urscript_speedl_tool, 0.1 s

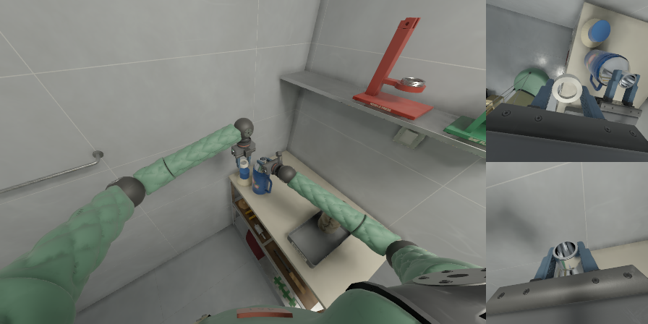R 113 653 713, -50 29 81, 85 0 53, 40. L 2 577 607, 0 100 0, 85 0 53, 50. Base. Camera 915, 0 68 73, 100 0 0

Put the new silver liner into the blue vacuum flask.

speedl(in_tool([-0.068, 0.002, 0.019, 0.00, 0.00, 0.00]), a=5) # right
rq_move(176) # right
speedl(in_tool([0.000, 0.000, 0.000, 0.00, 0.00, 0.00]), a=5) # left
rq_move(149) # left
set_base([0.000, 0.000, 0.00])
